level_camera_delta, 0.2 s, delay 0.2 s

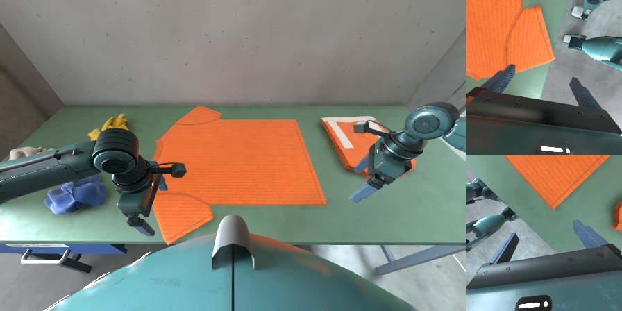R 339 417 278, -17 98 -1, 52 10 85, 110. L -194 430 210, 0 100 0, -1 0 -100, 110. Base. Head 0 48. Camera 1399, 0 74 67, 100 0 0

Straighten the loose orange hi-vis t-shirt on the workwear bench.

R480511534505455487500 L500500500 B500500500
